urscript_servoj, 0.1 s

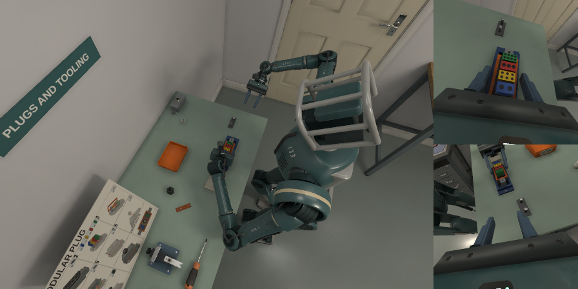R joints 79 97 -100 106 -35 63 -95, 341 -342 114, 13 80 -58, 99 -16 -1, 48. L joints 33 27 -53 107 -104 59 -39, 381 -55 48, -3 -82 -58, -100 3 1, 63. Torso joints 382. Base. Camera 257 521 1096, 15 -48 -86, -94 -33 2
servoj([1.3872, 1.6895, -1.7374, 1.8542, -0.6185, 1.1072, -1.6655]) # right
rq_move(144) # right
servoj([0.5844, 0.4697, -0.9275, 1.8745, -1.8152, 1.0374, -0.6797]) # left
rq_move(109) # left
set_torso([0.382])
set_base([0.000, 0.000, 0.0000])

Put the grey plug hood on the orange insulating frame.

servoj([1.3912, 1.6796, -1.7193, 1.8616, -0.6220, 1.0630, -1.6062]) # right
servoj([0.6188, 0.4799, -0.9101, 1.9161, -1.8015, 1.0708, -0.6279]) # left
set_base([0.000, 0.000, -0.0001])
